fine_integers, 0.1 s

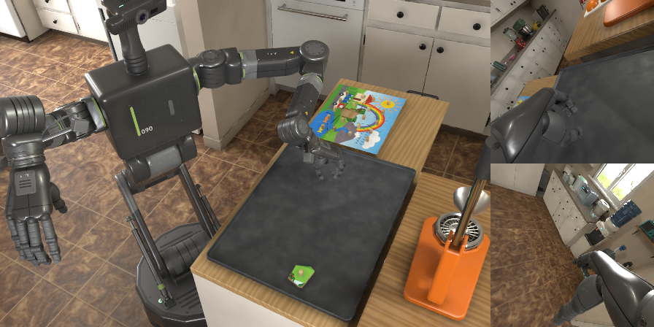R 531 -350 459, 0 0 -100, 92 -39 0, 96, tips 15 -12 123, 21 106 124, 4 106 125, -13 107 122, -28 104 102. L 404 397 72, 0 1 -100, -38 -93 -1, 28, tips 15 -25 125, 24 -68 125, 7 -68 125, -9 -40 66, -21 -39 59. Base. Camera 1195 -278 1102, -66 32 -68, 51 86 -8
53083,-34981,45923,-26169,-17365,45,9600,1495,-1203,12306,2111,10564,12424,395,10632,12533,-1254,10667,12163,-2814,10435,10223,40417,39750,7159,-30760,6062,8,2759,1487,-2537,12482,2419,-6780,12528,678,-6812,12542,-948,-4000,6558,-2105,-3947,5941,0,0,0

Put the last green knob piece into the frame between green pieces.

53114,-34992,45938,-26177,-17373,21,9600,1492,-1200,12307,2112,10562,12425,393,10631,12533,-1256,10666,12164,-2816,10434,10224,44943,34346,7142,-30306,8346,-45,2763,1504,-2617,12479,2417,-6786,12527,676,-6818,12539,-949,-3999,6560,-2086,-3949,5953,11,-4,-1
